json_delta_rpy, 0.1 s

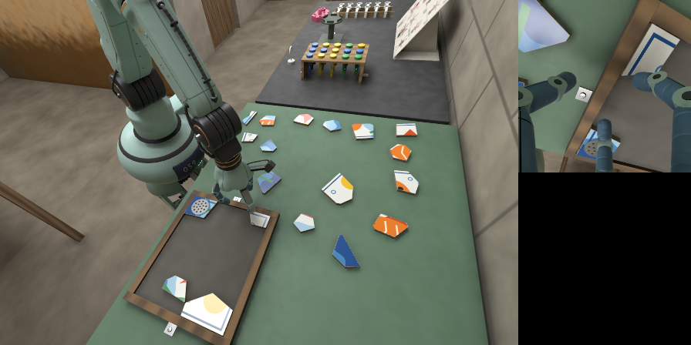R 378 -74 53, 1 -1 -100, 15 -99 1, 67, tips 0 -42 147, 36 21 147, -36 21 147. Base. Camera 696 -305 596, -46 46 -76, 80 58 -14

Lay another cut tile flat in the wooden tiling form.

{"arm": {"position": {"x": -0.3, "y": 27.1, "z": -2.7}, "rotation": {"roll": -0.1, "pitch": 0.0, "yaw": 6.1}}}
